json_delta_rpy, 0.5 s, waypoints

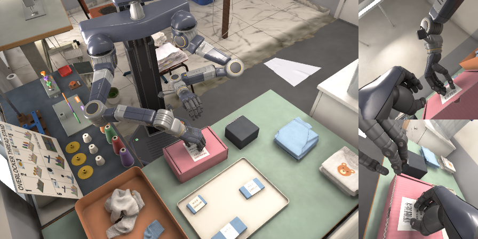R 564 30 97, -1 -1 -100, 29 96 -1, 25, tips 15 27 124, 21 67 126, 4 67 126, -12 67 122, -27 69 109. L 462 79 154, 82 5 -57, -57 6 -82, 18, tips 15 -30 124, 21 -63 125, 4 -64 126, -12 -64 122, -27 -65 109. Base. Camera 1212 -219 1077, -63 19 -76, 38 92 -8

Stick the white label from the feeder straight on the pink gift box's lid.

{"right": {"position": {"x": -25.7, "y": -4.6, "z": -12.0}, "rotation": {"roll": 0.2, "pitch": -0.5, "yaw": -0.1}, "thumb": {"thumb_x": 1.0, "thumb_y": 0.8, "thumb_z": 0.0}, "index": {"index_x": -0.2, "index_y": -0.4, "index_z": -0.7}, "middle": {"middle_x": 0.1, "middle_y": 0.2, "middle_z": 0.3}, "ring": {"ring_x": 0.0, "ring_y": -0.1, "ring_z": 0.0}, "little": {"little_x": 0.0, "little_y": -0.2, "little_z": 0.0}}, "left": {"position": {"x": -1.6, "y": -0.3, "z": 1.4}, "rotation": {"roll": -0.4, "pitch": 0.2, "yaw": 0.6}, "thumb": {"thumb_x": 0.2, "thumb_y": 0.1, "thumb_z": 0.0}, "index": {"index_x": 0.0, "index_y": -0.1, "index_z": 0.0}, "middle": {"middle_x": 0.0, "middle_y": -0.1, "middle_z": 0.0}, "ring": {"ring_x": 0.0, "ring_y": 0.5, "ring_z": -0.4}, "little": {"little_x": 0.0, "little_y": -0.2, "little_z": 0.0}}, "base": {"forward": 0.1, "left": 0.0, "turn_left": 0.0}}
